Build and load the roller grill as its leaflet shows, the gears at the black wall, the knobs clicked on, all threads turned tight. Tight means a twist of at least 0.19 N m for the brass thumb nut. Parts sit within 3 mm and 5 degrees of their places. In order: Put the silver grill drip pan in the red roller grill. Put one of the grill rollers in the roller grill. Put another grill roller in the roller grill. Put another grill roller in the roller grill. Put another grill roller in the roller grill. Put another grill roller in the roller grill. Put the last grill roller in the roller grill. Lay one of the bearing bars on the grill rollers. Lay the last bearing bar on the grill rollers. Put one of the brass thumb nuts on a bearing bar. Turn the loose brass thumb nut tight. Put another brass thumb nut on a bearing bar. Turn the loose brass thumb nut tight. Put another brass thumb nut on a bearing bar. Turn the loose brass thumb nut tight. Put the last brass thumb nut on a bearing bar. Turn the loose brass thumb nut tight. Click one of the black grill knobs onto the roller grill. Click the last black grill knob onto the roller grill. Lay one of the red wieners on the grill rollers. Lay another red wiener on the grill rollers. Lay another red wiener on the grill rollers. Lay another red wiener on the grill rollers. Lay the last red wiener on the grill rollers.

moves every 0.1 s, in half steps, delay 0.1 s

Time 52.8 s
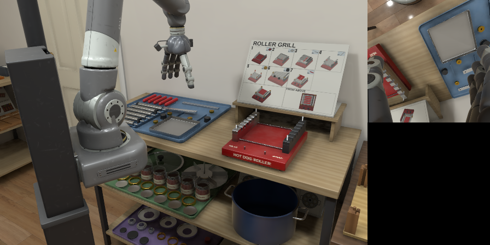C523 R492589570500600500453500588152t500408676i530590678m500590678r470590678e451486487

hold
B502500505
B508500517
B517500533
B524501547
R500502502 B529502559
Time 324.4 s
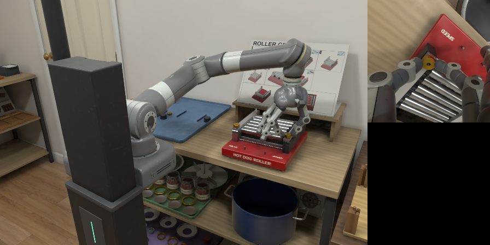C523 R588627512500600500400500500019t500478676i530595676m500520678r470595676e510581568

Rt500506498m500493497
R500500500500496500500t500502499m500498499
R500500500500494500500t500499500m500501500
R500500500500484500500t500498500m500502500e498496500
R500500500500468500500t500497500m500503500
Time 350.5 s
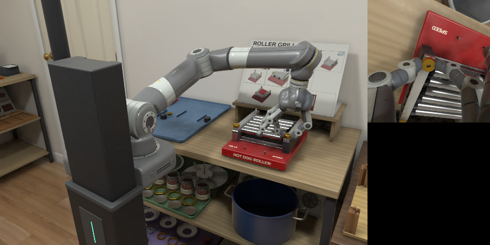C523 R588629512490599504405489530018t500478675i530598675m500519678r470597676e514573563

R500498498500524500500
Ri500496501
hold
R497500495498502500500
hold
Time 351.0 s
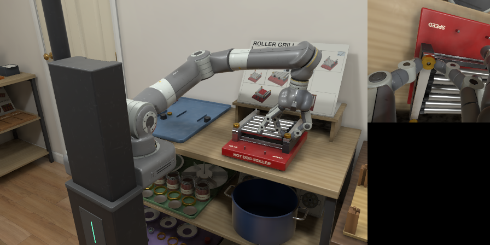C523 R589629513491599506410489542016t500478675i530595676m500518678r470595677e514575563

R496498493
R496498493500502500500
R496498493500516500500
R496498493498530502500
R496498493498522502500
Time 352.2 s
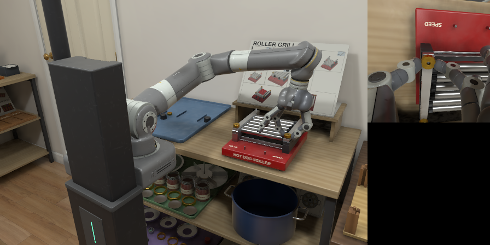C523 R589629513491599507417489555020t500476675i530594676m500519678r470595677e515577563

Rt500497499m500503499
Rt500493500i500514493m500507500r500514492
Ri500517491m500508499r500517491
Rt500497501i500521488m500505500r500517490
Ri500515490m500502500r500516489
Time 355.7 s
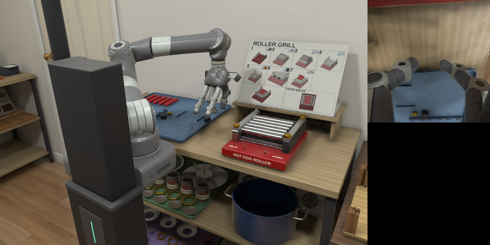C523 R531624578501600500438500422036t500470676i530624657m500528678r470623658e434565578

R422520586500464502500
R422522586500466502500
R422522586502466500500e446526485
R420524587502466500500
R420526587500466502500
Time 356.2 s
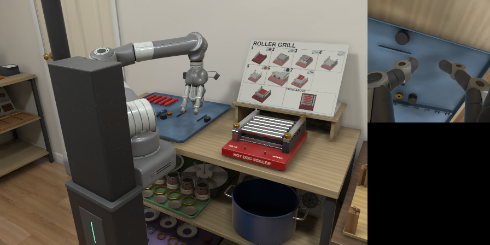C523 R509630603501600500467500405036t500470676i530624657m500528678r470623658e416570574

R422524586500466502500
R422524586502464502500
R422524584502466500500
R424526584502466500500e481524496
R432522576502470502500e490522500
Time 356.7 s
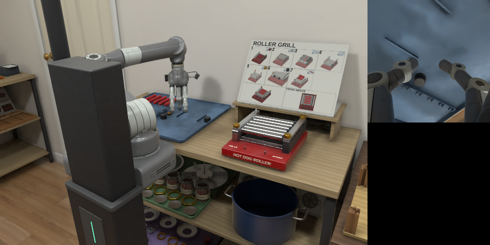C523 R488637627501600499500499400036t500470676i530624657m500528678r470623658e407575571

R442518563502476502500
R460512543502482502500
R475508528502488502500
R489504515
hold
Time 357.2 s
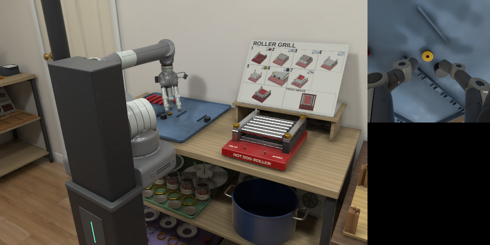C523 R476641640500600500519500402036t500470676i530624657m500528678r470623658e406579571

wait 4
R502500500
hold
hold
hold
R500510498500498500500
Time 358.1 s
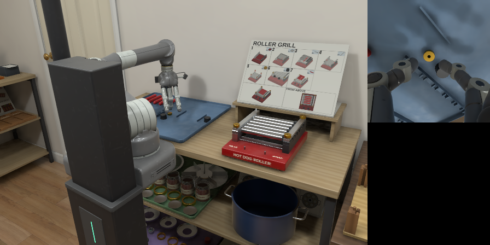C523 R476642641500600500518500402036t500470676i530624657m500528678r470623658e406579571

R500522498
R500534498
R500538498
R500534498
R500524500
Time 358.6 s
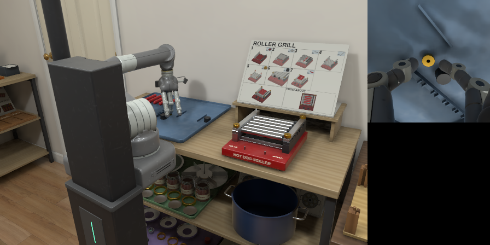C523 R476648640500600500519500402036t500470676i530624657m500528678r470623658e405582572

R502512500
hold
hold
Rt500504500m500497500
Rt500505500m500496500
Rm500496500
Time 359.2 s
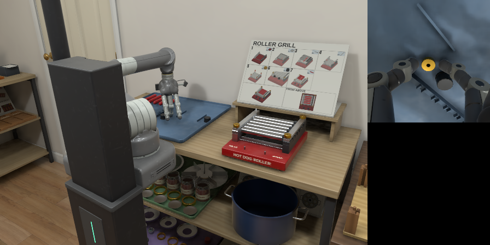C523 R476651640500600500519501402033t500471676i530624657m500527678r470623658e405584572

Rt500505500m500496500
Rt500505500m500496500
Rt500505500m500496500
Rt500505500m500496500
Rt500502499m500498499
Rt500505498i500498502m500491497r500499501
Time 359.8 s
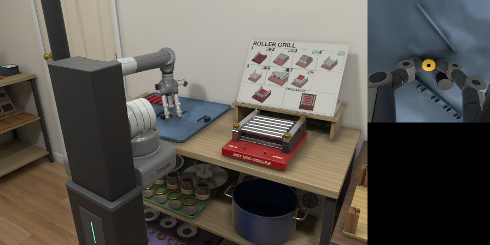C523 R476651640500600501519501402023t500476676i530624657m500522678r470623658e405584572

Rt500509496i500494505m500485494r500495504
Rt500511496i500491508m500483494r500491507
Rt500511496i500491507r500491507
Ri500492506r500492506
Ri500492506r500492505
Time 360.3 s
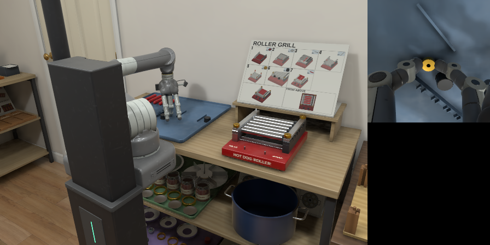C523 R476651640500600500519500402019t500477675i530614666m500520677r470614666e405584572

Ri500492505r500492505
R500498500i500493505r500492505
R502484498i500497502r500492505
R507466494i500496502r500492504e504484499
R531456475500494500500i500501499r500495502
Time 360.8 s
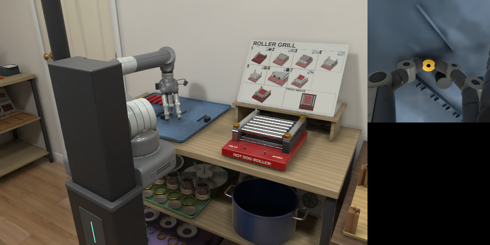C523 R476649640500600500519500402019t500477675i530607671m500520677r470603673e405583572

R560454455500490500500r500497501
R579456438500488500500r500496502
R587460430498488500500
R589464428498488500500e538450504
R591466427500486500500e542452503
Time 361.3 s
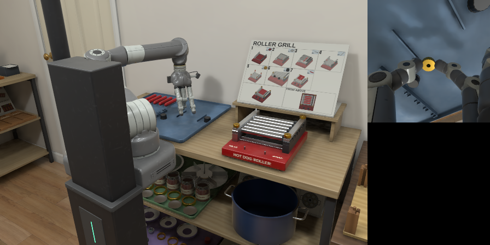C523 R494637625500600500529500404019t500478675i530603673m500520677r470596676e410570571

R593468427500486498500e550452504
R595468429498486498500e558452504
R598472432498486500500e567454506
R601474438500486500500e573458507
R604478441500486498500
